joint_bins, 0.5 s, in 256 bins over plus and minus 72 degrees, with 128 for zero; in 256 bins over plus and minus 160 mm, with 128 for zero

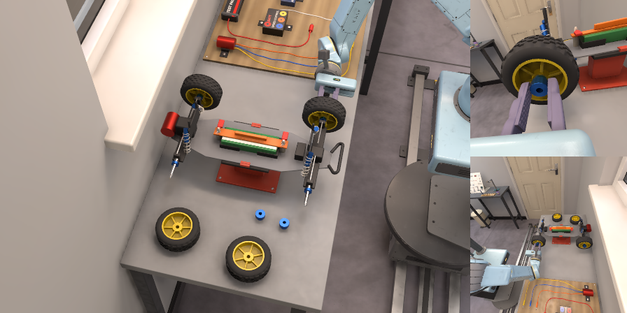R joints 20 51 28 119 59 83 -10, 499 199 129, 0 100 0, 100 0 2, 23. Torso joints 494. Base. Camera 463 1164 1301, 15 -53 -83, -97 -25 -2

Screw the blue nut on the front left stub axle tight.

115 126 110 130 128 145 222 48 128 128 128 128
